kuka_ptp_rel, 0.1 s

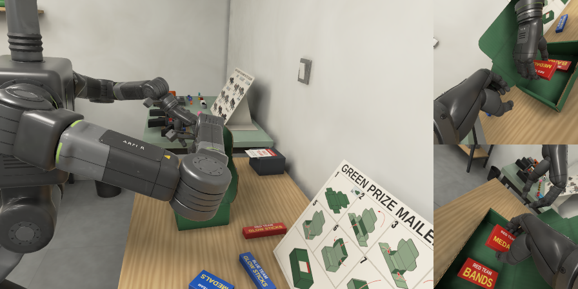R joints 72 22 -80 98 81 -59 -16, 417 60 880, 0 0 -100, 7 100 0, 50, tips 15 14 125, 21 79 126, 4 80 125, -12 79 122, -28 76 109. L joints 52 65 -52 128 60 -58 25, 431 190 941, 12 -8 -99, -81 57 -15, 22, tips 15 -29 124, 21 -65 125, 4 -65 125, -12 -65 121, -28 -67 109. Torso joints 282. Base. Camera 175 -806 1325, 32 88 -35, 94 -32 4

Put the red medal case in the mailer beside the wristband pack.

R: PTP_REL {A1 -1.62, A2 -0.18, A3 -0.67, A4 -0.93, A5 -1.12, A6 1.24, A7 -0.98}
R: GRIP(35.4)
L: GRIP(21.9)
